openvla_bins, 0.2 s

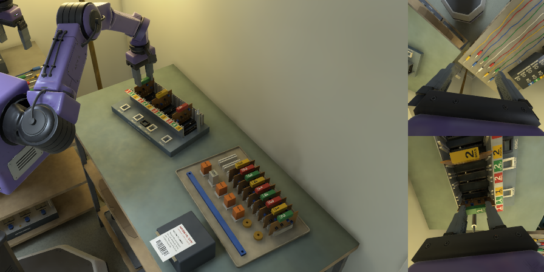R -216 -204 1521, 0 73 69, -71 48 -51, 43. L -630 -316 1413, 0 72 69, -92 -28 29, 94. Base. Camera 1018, 0 -72 -69

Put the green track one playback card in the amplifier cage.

128 132 132 128 128 128 81 128 128 128 128 128 128 255 128 128 128
